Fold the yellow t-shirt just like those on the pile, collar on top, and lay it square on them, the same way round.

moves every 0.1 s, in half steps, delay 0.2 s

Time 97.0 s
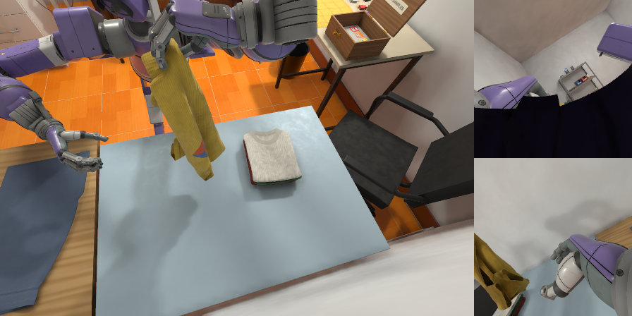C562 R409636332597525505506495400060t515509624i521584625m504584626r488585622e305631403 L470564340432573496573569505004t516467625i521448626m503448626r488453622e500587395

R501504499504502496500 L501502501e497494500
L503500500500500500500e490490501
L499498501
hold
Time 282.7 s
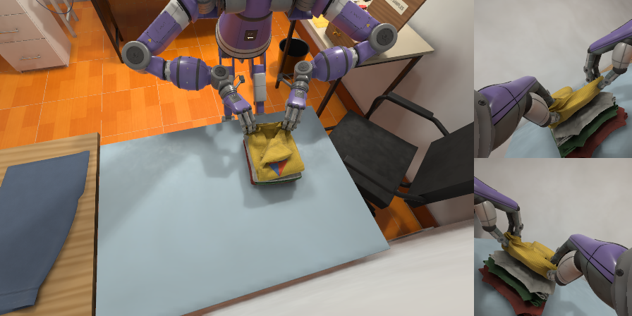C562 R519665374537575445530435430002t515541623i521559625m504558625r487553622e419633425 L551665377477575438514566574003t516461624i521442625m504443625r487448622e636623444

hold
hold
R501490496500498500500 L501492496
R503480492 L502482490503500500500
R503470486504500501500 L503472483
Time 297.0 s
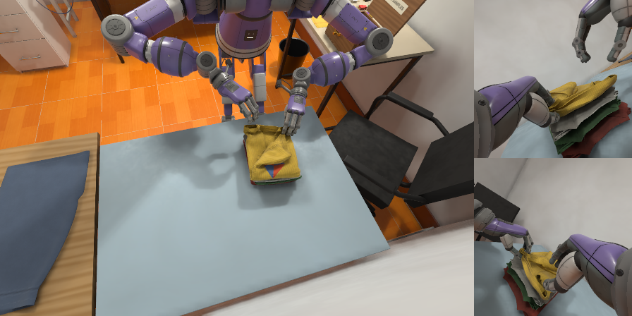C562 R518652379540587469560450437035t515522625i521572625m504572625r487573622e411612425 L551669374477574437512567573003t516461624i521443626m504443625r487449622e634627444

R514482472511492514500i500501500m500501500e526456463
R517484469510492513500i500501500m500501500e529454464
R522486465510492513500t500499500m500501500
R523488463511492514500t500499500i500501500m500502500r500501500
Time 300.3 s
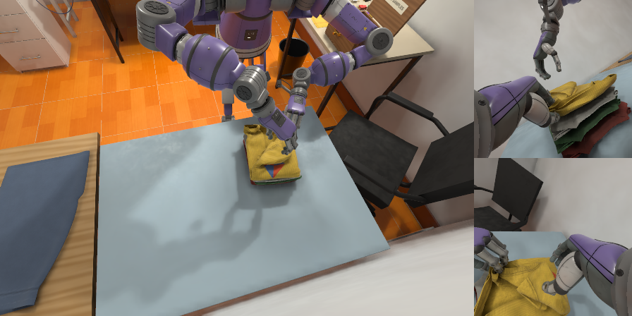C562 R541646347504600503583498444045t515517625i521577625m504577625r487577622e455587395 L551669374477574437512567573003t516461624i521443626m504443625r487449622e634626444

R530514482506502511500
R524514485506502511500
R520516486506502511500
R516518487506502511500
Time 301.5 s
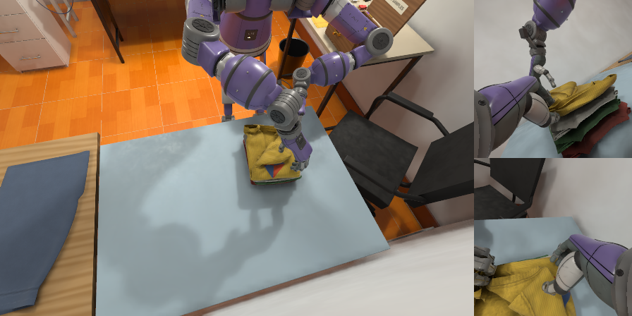C562 R549659341484597516579523444045t515517625i521577625m504577625r487577622e480595392 L551669374477574437512567573003t516461624i521443626m504443625r487449622e634626444

R500512500
hold
hold
hold
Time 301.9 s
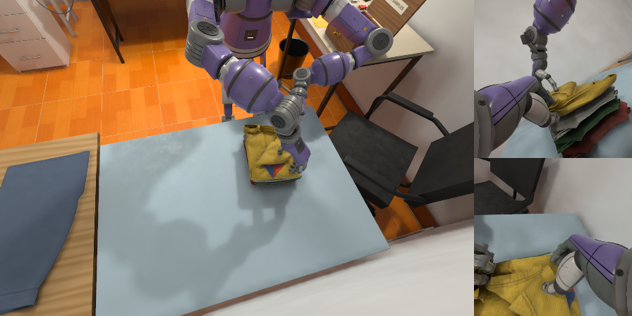C562 R549662341482597517579524444045t515517625i521577625m504577625r487577622e481596392 L551669374477574437512567573003t516461624i521443626m504443625r487449622e634627444

R499502501501500501500t500503500i500497500m500497500r500497500
R497502503503500503500t500504500i500498500m500499500r500494500
R497502503504500504500t501509499i500496500m500498500
R497500503t501513498i500494499m500496499r500495500
R496500504503500503500i500494499r500496500
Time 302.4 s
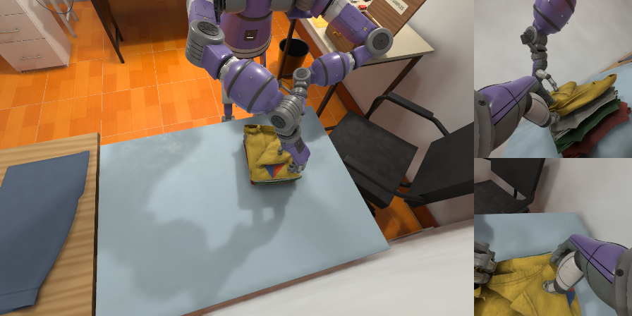C562 R548662342481596518579526444038t515521624i521574625m504575625r487572622e482596392 L551669374477574437512567573003t516461624i521443626m504443625r487449622e634627444

R494500503503500506500t500508498i500494499m500495499r500496500
R494502503t500505499i500496500m500496500r500496500
R494502503503500503500i500496500m500496500
R494500503503500503500t500503500m500497500r500497500
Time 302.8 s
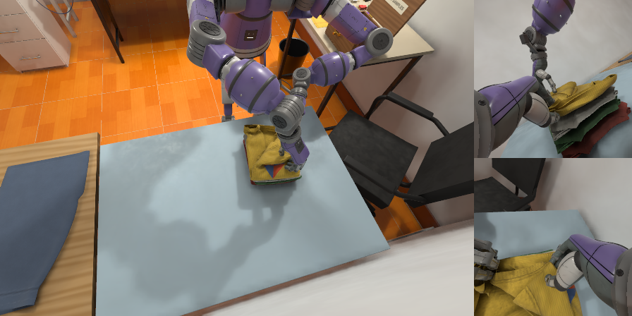C562 R547662343478595520578530445020t516533622i521567624m504569624r487568622e482596392 L551669374477574437512567573003t516461624i521443626m504443625r487449622e634627444

R496500504503500503500t500503500i500497500m500497500r500497500
R496500504503500503500t500504500i500497500m500497500r500497500
R496500504i500497500m500497500r500497500
R497500503t500504499i500497499m500497499r500497500
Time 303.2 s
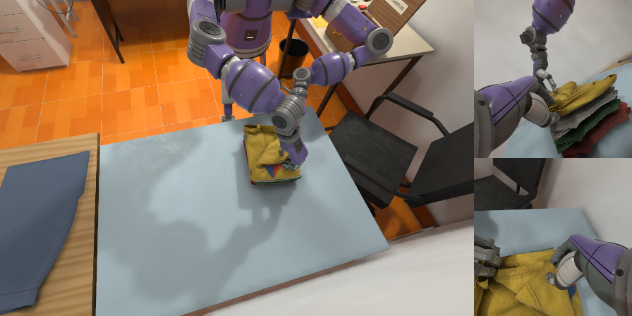C562 R546662344476595522577532445013t516536622i521563624m504566625r487564622e483596392 L551669374477574437512567573003t516461624i521443626m504443625r487449622e634627444

Ri500497499m500497499r500497500
Rt500503499i500497499r500497500
Rm500498500
hold
Rt500502500
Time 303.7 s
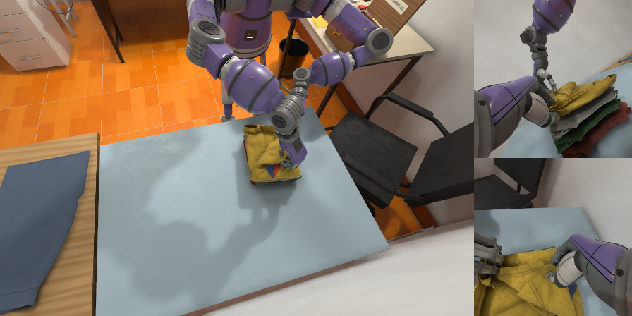C562 R546662344476594522577533445006t516540622i521560624m504561624r487559622e482596392 L551669374477574437512567573003t516461624i521443626m504443625r487449622e634627444

Ri500498500m500499500
Rr500499500
Rt500502499m500498500
Rt500503499i499497500r500498500
hold
Rm500499500
Rt500504499i500497499m500498500r500499500
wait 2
Ri500497499r500499500
R500498500
R497494500499500499500
R494490503497500497500
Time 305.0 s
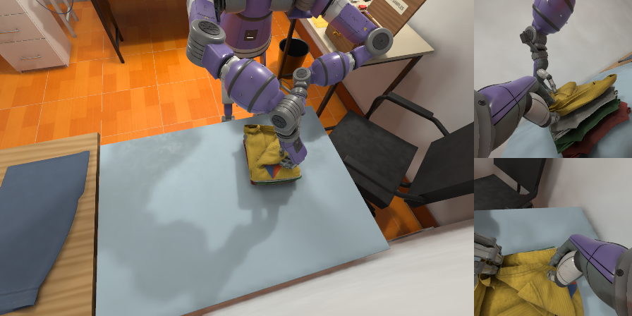C562 R546662344476594522577533445003t516541622i521558624m504559624r487556622e482595392 L551669374477574437512567573003t516461624i521443626m504443625r487449622e634627444

R491486506496500496500
R491484506494500494500
R490484507496500493500
R489484508496500493500
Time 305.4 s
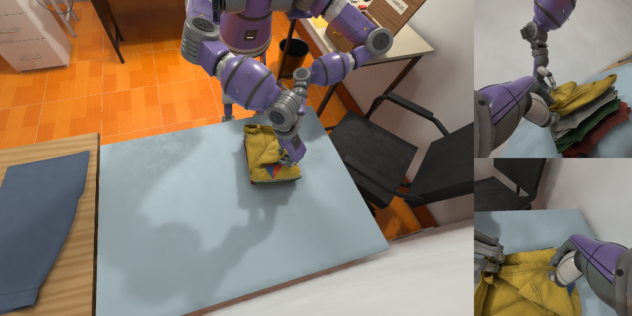C562 R544659345479596519578529444003t516541622i521558624m504559624r487556622e477593392 L551669374477574437512567573003t516461624i521443626m504443625r487449622e634627444

R487484510494500491500
R487486510494500491500
R486486511494500491500
R487486510496500493500
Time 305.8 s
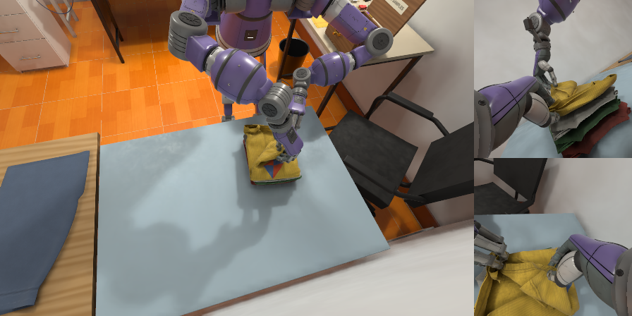C562 R542656347484598515579522443003t516541622i521558624m504559624r487556622e469590393 L551669374477574437512567573003t516461624i521443626m504443625r487449622e634627444

R489490508497500494500
R493494507497500494500
R496498504e489492503
hold
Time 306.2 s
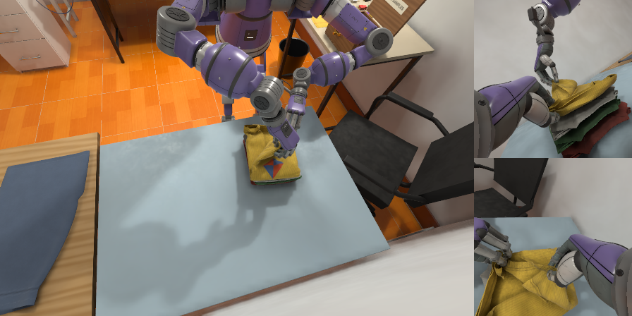C562 R540654348489599512580516443003t516541622i521558624m504559624r487556622e462588394 L551669374477574437512567573003t516461624i521443626m504443625r487449622e634627444

hold
hold
hold
R494496503499500499500
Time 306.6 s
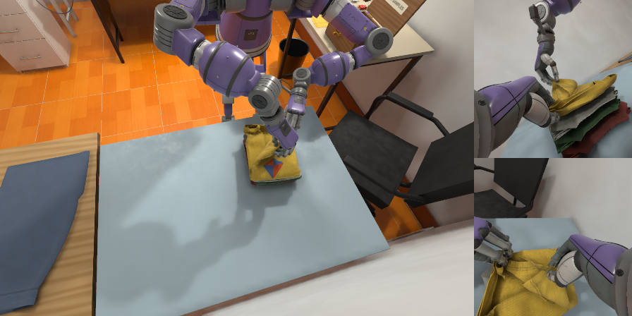C562 R540654349490599512580516443003t516541622i521558624m504559624r487556622e462588394 L551669374477574437512567573003t516461624i521443626m504443625r487449622e634626444

R489494508496502496500
R483492514493502490500
R479492518492502486500
R476492521492502486500
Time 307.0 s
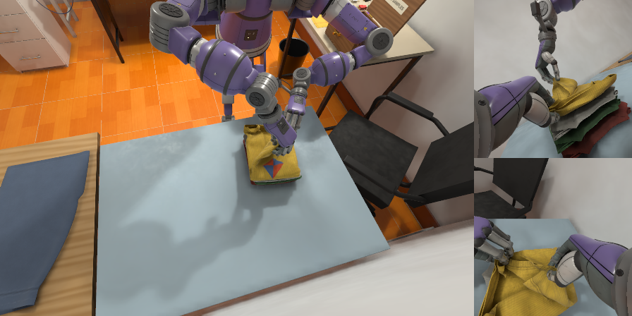C562 R538653350493599509580511442003t516541622i521558624m504559624r487556622e457586395 L551669374477574437512567573003t516461624i521443626m504443625r487449622e634626444

R476494521492502486500
R476496521492502486500
R477498520492502486500e453494521
R477498520492504486500e456498521
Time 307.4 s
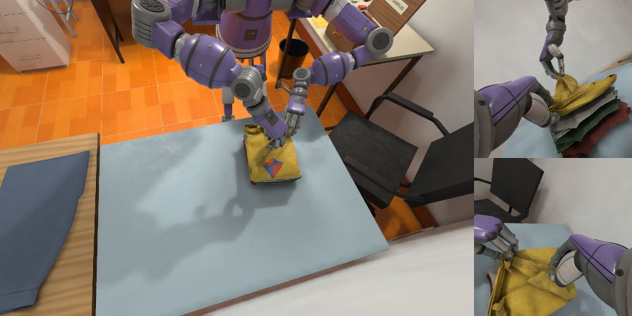C562 R533651354504600502580498440003t516541622i521558624m504559624r487556622e445586399 L551669374477574437512567573003t516461624i521443626m504443625r487449622e634626444

R476500521492504486500
R476504521492502486500
R476506521490502484500
R477508522490504484500
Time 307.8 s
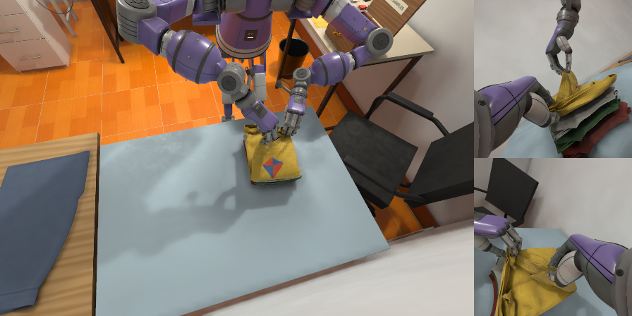C562 R528651359515599495578485439003t516541622i521558624m504559624r487556622e435587404 L551669374477574437512567573003t516461624i521443626m504443625r487449622e634627444

R477508522489504486500
R477510522489504486500
R479512521490502484500
R480514520490504484500
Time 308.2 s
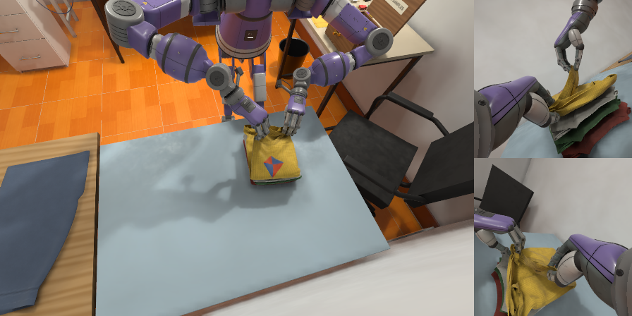C562 R523653363526596487573471438003t516541622i521558624m504559624r487556622e425595410 L551669374477574437512567573003t516461624i521443626m504443625r487449622e634627444

R480514520489504486500
R480518520487506484500
R483520517487504484500
R487518515490504487500
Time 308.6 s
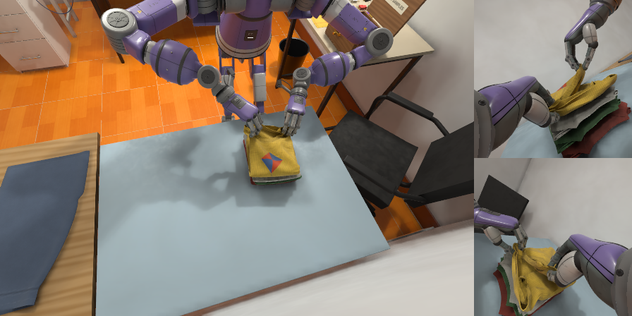C562 R520656367536591478567458439003t516541622i521558624m504559624r487556622e416607418 L551669374477574437512567573003t516461624i521443626m504443625r487449622e634627444

R491512511493502490500
R494508506
hold
hold
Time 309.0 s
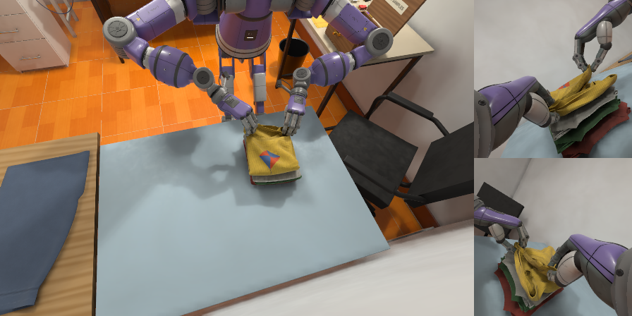C562 R518658369542586473563450440003t516541622i521558624m504559624r487556622e413614423 L551669374477574437512567573003t516461624i521443626m504443625r487449622e634627444

R500500500500502500500
hold
hold
R503500494
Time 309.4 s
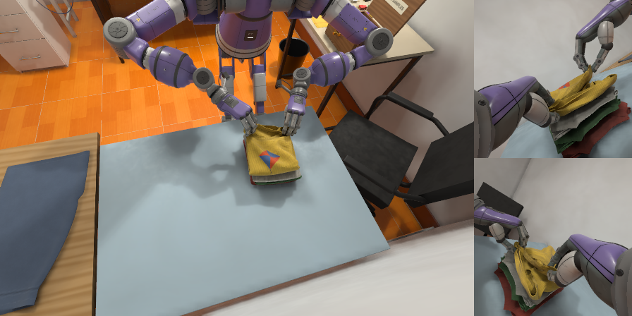C562 R518658369542586472563450440003t516541622i521558624m504559624r487556622e413614423 L551669374477574437512567573003t516461624i521443626m504443625r487449622e634627444

R503498489501500501500
R504498484503502503500
R506496480503504503500
R507496479501504504500
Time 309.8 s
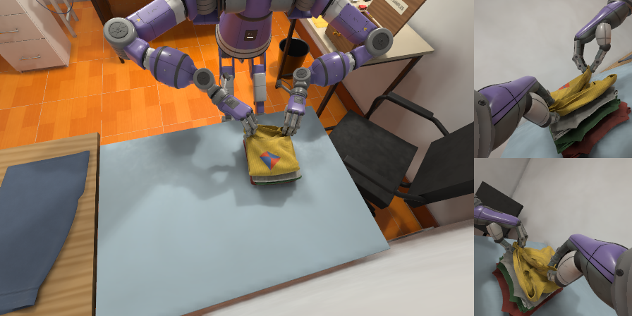C562 R518658367541587473563451439002t516541622i521558624m504559624r487556622e414614421 L551669374477574437512567573003t516461624i521443626m504443625r487449622e634627444

R507496479501502504500
R507498482503502503500
R504500487
R503500494501502501500
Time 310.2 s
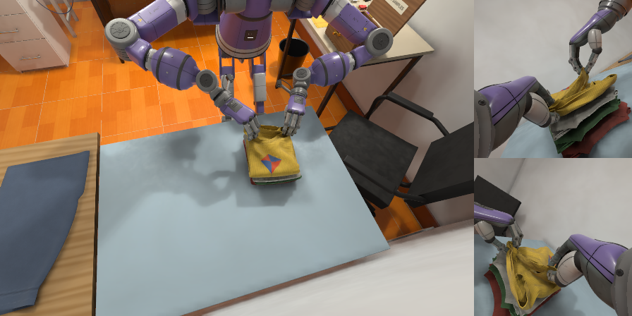C562 R520658363538588474563454437002t516541622i521558624m504559624r487556622e417612418 L551669374477574437512567573003t516461624i521443626m504443625r487449622e634627444

hold
hold
hold
L500498500
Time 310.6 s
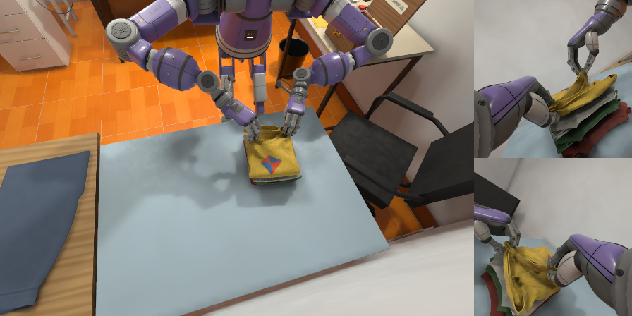C562 R520658363538589474562455436002t516541622i521558624m504559624r487556622e418612417 L551669374477574437512567573003t516461624i521443626m504443625r487449622e634627444

Lt500497499i500502499m500501500r500497500
L501498499t499504500i500498499m500497500r500492500
L501498499t499509500i500494500m500494500r500489500
L500498500t499509500i500494500m500493500r500489500
Lt500508500
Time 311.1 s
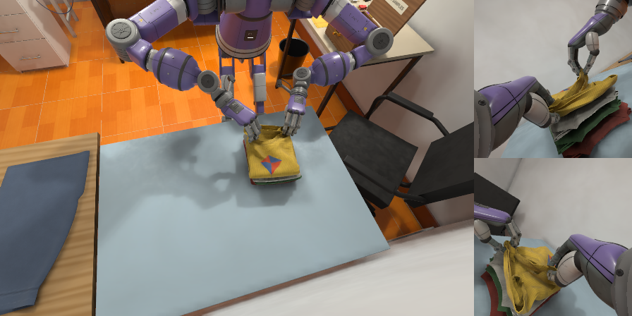C562 R520658362538589474562455436002t516541622i521558624m504559624r487556622e418612417 L551669374477574437512567573009t515464624i521440625m504440625r487442622e634626444

L500500500t500507501m500498500
Lt500506501
Lt500506501
hold
Lt500505501
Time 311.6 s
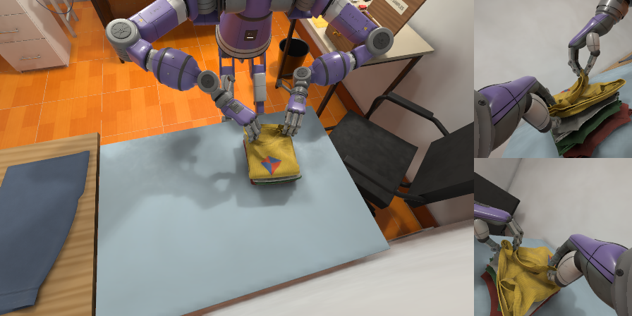C562 R520658362538589474562455436002t516541622i521558624m504559624r487556622e418612417 L551668374477574437512567573020t515470624i521436625m504435625r487435622e634626444

Lt500504501r500502500
Lt500497500i500503500m500501500r500505500
Lt500492498i500505498m500502499r500505500
L499502501t501490497i500506498m500503499
L497500508t500495499i500503499r500502500
L497498520t500500501i500500501m500501500
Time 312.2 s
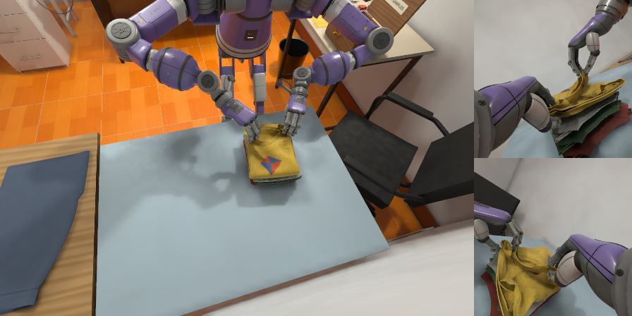C562 R520658362538589474562455436002t516541622i521558624m504559624r487556622e418612417 L551668374477574437512567573012t516466623i521440624m504437625r487440622e634626444

L498498533t499503502i500498501m500499501r500499500e506496509
L498494541501502499500t499507502i500495501m500497501r500495500
L500486534506504497500t499510501i500492501m500495501r500491500
L503476523510504499500t500506501i500496501m500498501r500495500
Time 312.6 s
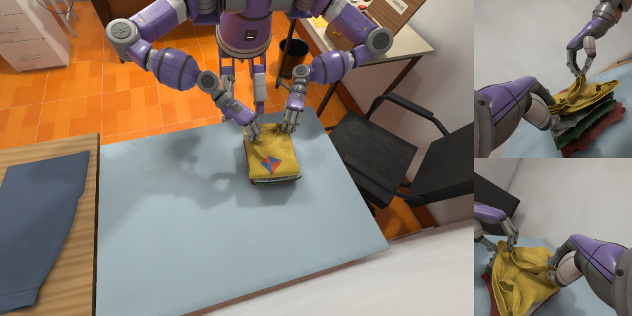C562 R520657362538589474562455436002t516541622i521558624m504559624r487556622e418611417 L551668380477574437513567573011t515465623i521440625m504437625r487440622e635626446

L506464503516504496500t500506500i500495500m500495500r500494500
L507456487521506493500t500502500i500498500m500498500r500498500
L509456480524506493500t500504500i500496500m500496500r500496500
L506458477524506493500t500502500i500498500m500499500r500498500
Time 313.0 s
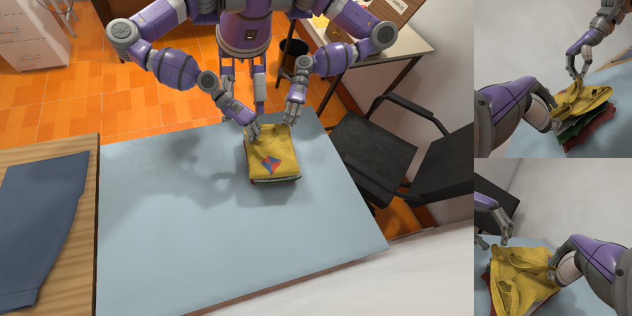C562 R520658363538589474562455436002t516541622i521558624m504559624r487556622e418612417 L552662383477580444517559579026t515473624i521433625m504433625r487432622e638618447

L506466475526504492500t500503500i500497500m500497500r500497500
L506474472526504492500e492442474
L505482473521504493500t500502500i500498500m500498500r500498500
L503488480514502494500
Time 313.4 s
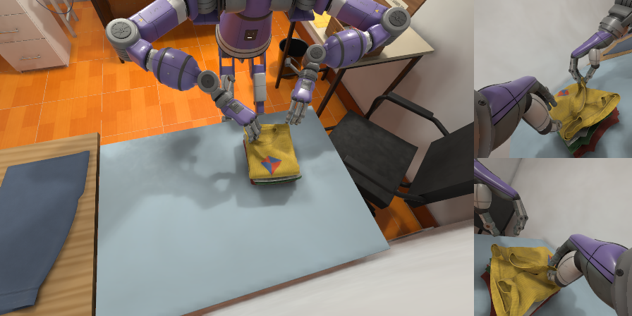C562 R520658363538589474562455436002t516541622i521558624m504559624r487556622e418612417 L553655379480590461523543587032t515476624i521430625m504430625r487429622e638606444

L502494490509500497500
hold
L500500500
hold
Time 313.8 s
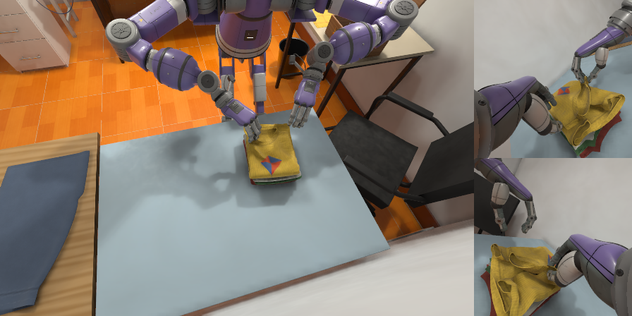C562 R520658362538589474562455436002t516541622i521558624m504559624r487556622e418612417 L554653375483594470525534591034t514478624i521428625m504428626r487428622e637602441

hold
L499504496501498499500
L494508491503496497500
L490514484506494497500
L490518482506492497500
L490520484507492496500
